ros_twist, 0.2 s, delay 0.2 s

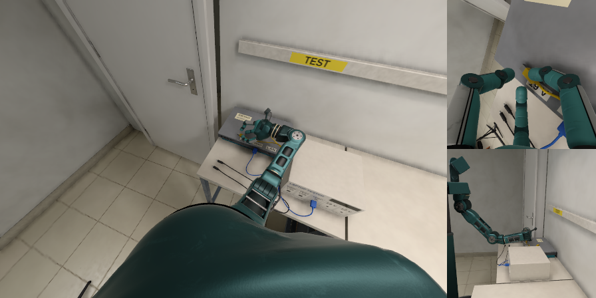R 544 -271 898, 59 46 -67, -53 -41 -74, 24, tips 0 -20 152, 18 10 152, -18 10 152. Base. Head -17 55. Camera 99 -22 1467, 55 -17 -82, -30 -96 0

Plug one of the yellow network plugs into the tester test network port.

twist: {linear: {x: 0.003, y: 0.000, z: -0.017}, angular: {x: 0.00, y: 0.00, z: 0.00}}
gripper: {position: 0.024}
thumb: {thumb_x: 0.000, thumb_y: 0.000, thumb_z: 0.000}
index: {index_x: 0.000, index_y: 0.000, index_z: 0.000}
middle: {middle_x: 0.000, middle_y: 0.000, middle_z: 0.000}
cmd_vel: {linear: {x: 0.000, y: 0.000}, angular: {z: 0.00}}
head: {pan: 0.00, tilt: 0.00}
